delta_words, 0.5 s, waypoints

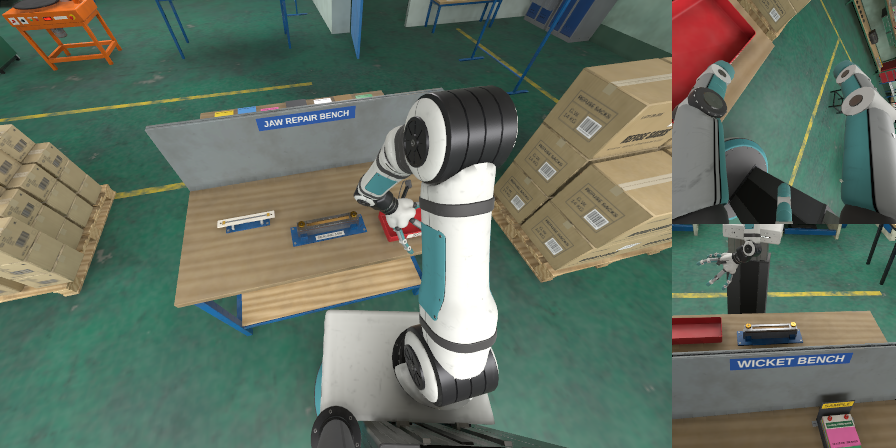R 281 687 456, 76 65 -5, -1 -6 -100, 158, tips 0 -90 147, 85 -28 147, 53 73 147, -53 73 147, -85 -28 147. Base. Camera 944, 0 83 56, 100 0 0

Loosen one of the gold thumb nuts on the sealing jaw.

R left 4 away 2 tipaway 0 B525605568
